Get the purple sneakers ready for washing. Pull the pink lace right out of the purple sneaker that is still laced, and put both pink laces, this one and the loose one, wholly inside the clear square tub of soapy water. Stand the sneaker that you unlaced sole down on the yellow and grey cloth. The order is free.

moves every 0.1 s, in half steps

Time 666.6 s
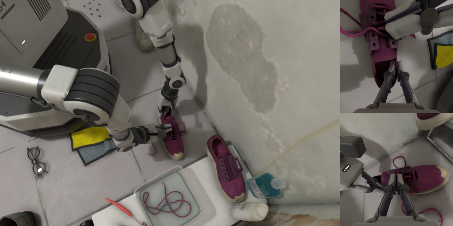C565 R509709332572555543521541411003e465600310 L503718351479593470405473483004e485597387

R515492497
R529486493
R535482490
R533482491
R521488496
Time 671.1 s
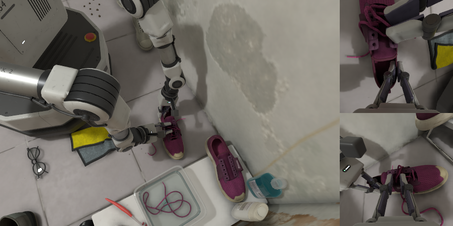C565 R509709332572555543521541411018e465600310 L503718351479593471405473483004e485597387

R499500502500500500482
hold
hold
hold
hold
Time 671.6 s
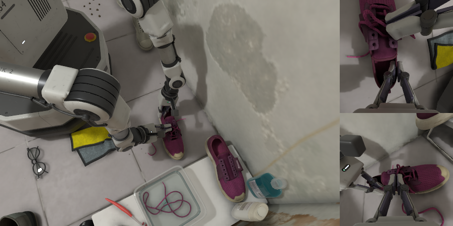C565 R509709332572555543521541411003e465601310 L503718351479593470405473483004e485597387

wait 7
R510486494
R519476490
R522470489
R519474490
R511482492
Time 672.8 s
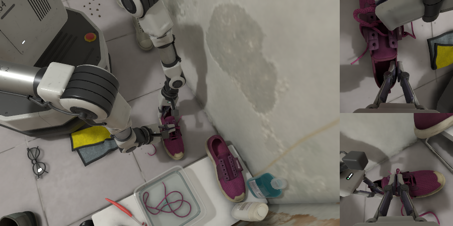C565 R513705330572555543521542411003e465596309 L503718351479593470405473483004e485597387

hold
R500498500
hold
hold
hold
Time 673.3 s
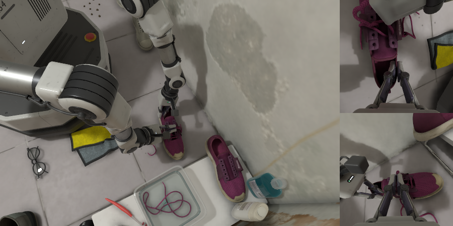C565 R513704329572555543521541411003e465595309 L503718351479593470405473483004e485597387

hold
hold
hold
hold
R512492500
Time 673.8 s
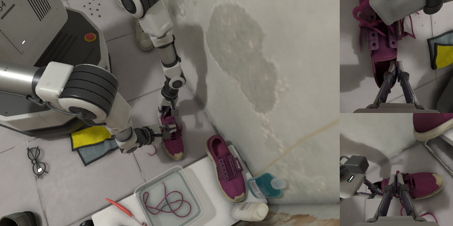C565 R513704330572555543521541411003e465596309 L503718351479593470405473483004e485597387

R525488500
R531484499
R529486498
R529486498
R526486499
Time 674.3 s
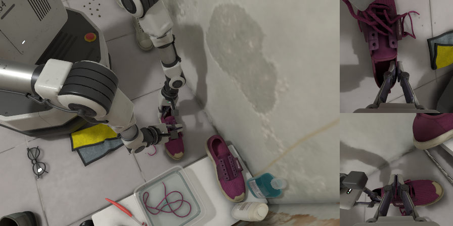C565 R520701329572555543521542411003e465594310 L503718351479593470405473483004e485597387

R516488500498500499500
hold
hold
hold
R500498500
R506496501
